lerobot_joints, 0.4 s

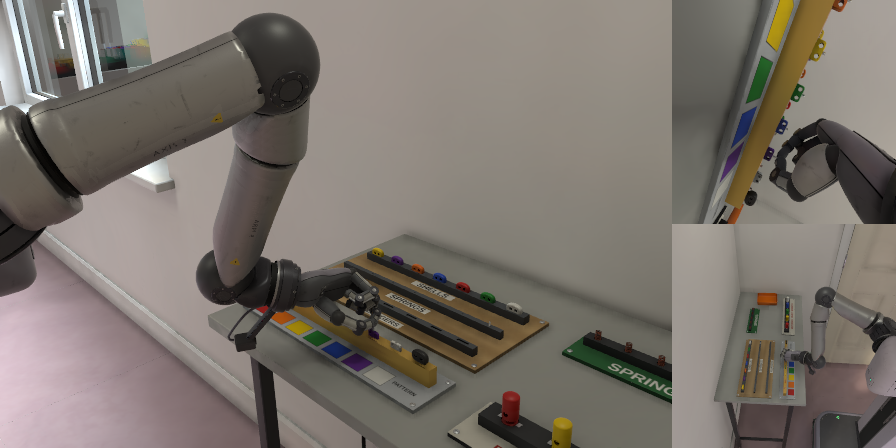R joints 114 17 21 126 26 92 -88, 469 -203 828, 36 -81 -46, 93 36 9, 0, tips 14 34 90, 16 44 92, 6 36 57, -8 35 50. Torso joints 717. Base. Camera 8 -771 1265, 54 75 -38, 80 -60 -5
{"j1.pos": 114.0, "j2.pos": 17.2, "j3.pos": 21.0, "j4.pos": 126.4, "j5.pos": 25.5, "j6.pos": 91.7, "j7.pos": -88.2, "grip.pos": 0, "thumb_x.pos": 14.1, "thumb_y.pos": 34.3, "thumb_z.pos": 90.5, "index_x.pos": 16.4, "index_y.pos": 43.9, "index_z.pos": 91.6, "middle_x.pos": 5.7, "middle_y.pos": 36.4, "middle_z.pos": 56.8, "ring_x.pos": -8.1, "ring_y.pos": 35.1, "ring_z.pos": 50.3, "t1.pos": 716.9, "forward.pos": 0.0, "left.pos": 0.0, "turn_left.pos": 0.0}

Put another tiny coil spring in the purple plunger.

{"j1.pos": 114.3, "j2.pos": 17.3, "j3.pos": 21.0, "j4.pos": 126.5, "j5.pos": 25.6, "j6.pos": 91.5, "j7.pos": -88.3, "grip.pos": 0, "thumb_x.pos": 15.1, "thumb_y.pos": 36.9, "thumb_z.pos": 88.8, "index_x.pos": 16.1, "index_y.pos": 42.2, "index_z.pos": 90.9, "middle_x.pos": 5.7, "middle_y.pos": 36.4, "middle_z.pos": 56.7, "ring_x.pos": -8.1, "ring_y.pos": 35.1, "ring_z.pos": 50.3, "t1.pos": 716.9, "forward.pos": -0.1, "left.pos": -0.1, "turn_left.pos": 0.0}
